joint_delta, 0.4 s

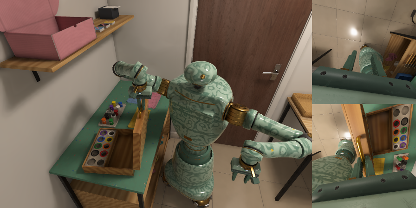R joints 142 40 -88 106 -104 136 -12, 402 -171 1166, 0 -1 -100, 54 -84 0, 10. L joints 120 91 -98 136 138 -120 108, 344 369 948, 0 0 -100, 37 -93 0, 41. Torso joints 235. Base. Camera 944 355 1750, -63 -50 -60, -61 79 -2

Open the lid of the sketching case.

R491490514509508493524490 L500500500499500500499500 B500500500
